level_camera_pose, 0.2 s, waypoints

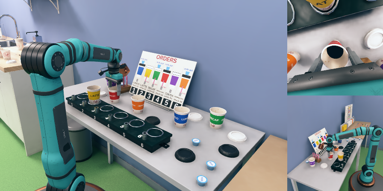R -168 502 1294, 0 100 0, -72 0 70, 70. Base. Camera 572, 1 37 93, 100 -2 0
R458626573500600500428500570070 B500500500

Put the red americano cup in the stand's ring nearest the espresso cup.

R458625574500600500428500570064
